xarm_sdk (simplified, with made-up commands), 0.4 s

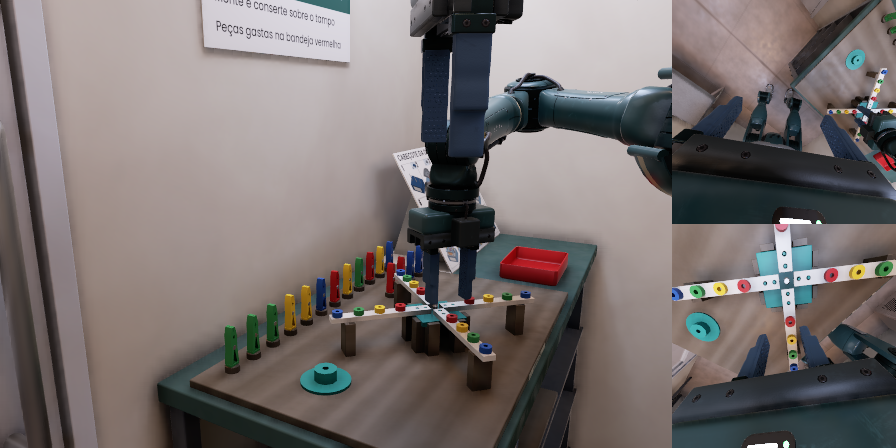R 346 -276 120, 0 0 -100, -93 -36 0, 44. L 415 34 362, 0 0 -100, 0 -100 0, 110. Base. Camera 492 433 387, 2 -97 -23, -100 -1 -1
right.set_servo_cartesian([345.8, -275.6, 120.3, 180.0, 0.1, -68.9])
right.set_gripper_position(338)
left.set_servo_cartesian([415.4, 34.0, 362.1, 180.0, -0.1, 0.1])
left.set_gripper_position(850)
base.move(0.0, 0.0, 0.0)

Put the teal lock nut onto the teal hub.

right.set_servo_cartesian([394.4, -260.3, 119.4, 179.9, 0.1, -38.7])
left.set_servo_cartesian([415.6, 34.0, 361.9, 179.9, -0.1, 0.1])
